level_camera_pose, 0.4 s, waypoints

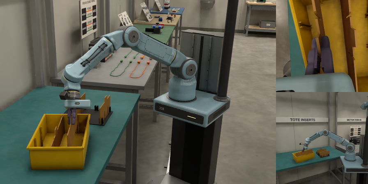R -256 571 1203, 3 82 -57, -100 0 -6, 3. Camera 719, 1 34 94, 100 -3 0
R436643551503582443400500494003

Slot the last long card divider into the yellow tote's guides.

R436654551503582443400500494000
